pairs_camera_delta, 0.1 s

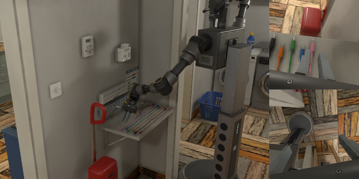R 659 -527 2387, 0 94 34, 45 -30 84, 110. L -74 225 2064, -39 90 -22, -79 -20 58, 19. Base. Camera 966, 0 -94 -34

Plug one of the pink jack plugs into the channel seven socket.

R: position x=+0 y=+0 z=+1 | L: position x=-4 y=+21 z=-4 rotation rx=+0.0 ry=-6.3 rz=-1.7 | base forward=+0 left=+0 turn_left=+0.0
